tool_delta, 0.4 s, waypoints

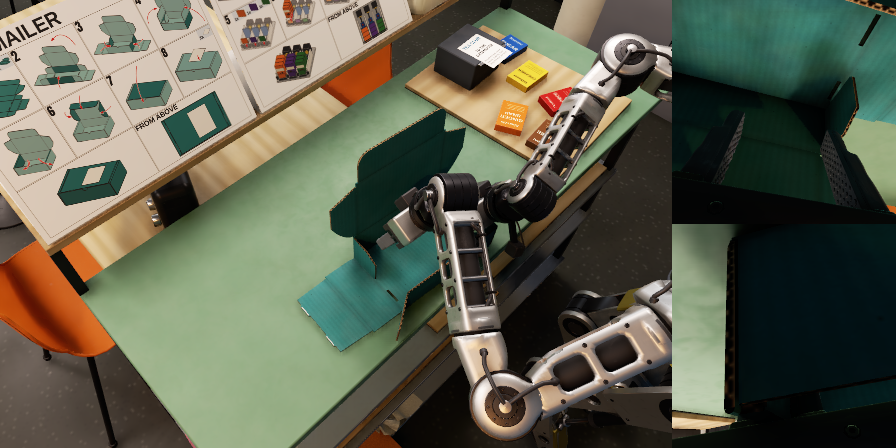R 238 901 682, -38 79 47, -78 0 -62, 9. L 109 828 583, -27 91 33, -77 0 -64, 64. Base. Camera 925, 0 81 59, 100 0 0

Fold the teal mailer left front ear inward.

R507500510499499498491 L545529474507523498436 B500500500
